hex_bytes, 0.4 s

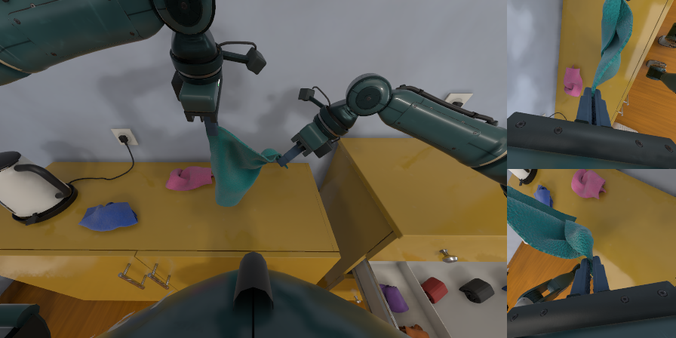R 78 276 327, -57 82 12, 56 27 78, 7. L -86 183 323, -6 95 31, 0 31 -95, 3. Base. Head 0 43. Camera 798, 0 68 73, 100 0 0

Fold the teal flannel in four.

81A7DB8F5912A135C0EFF8287CB77B8207BF80FFF2800800800800800
